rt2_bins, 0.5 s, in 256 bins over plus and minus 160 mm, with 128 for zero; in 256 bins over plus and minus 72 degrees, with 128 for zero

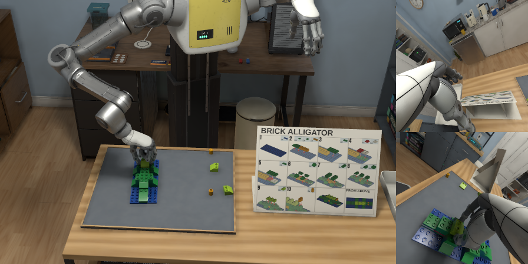R 395 -387 73, 2 0 -100, 40 92 1, 16, tips 15 29 134, 19 74 135, 7 48 68, -11 47 60. L 578 96 552, 0 0 -100, -100 0 0, 104, tips 9 10 133, 25 -112 135, 6 -113 135, -11 -113 131. Base. Camera 1781 -711 1222, -76 29 -58, 36 93 1

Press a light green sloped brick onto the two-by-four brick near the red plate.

0 128 129 137 128 128 128 205 127 124 128 127 132 128 128 128 129 128 128 129 128 128 128 128 128 128 0 128 128 128 128 128 128 128 128 128 128 128 128 128 128 128
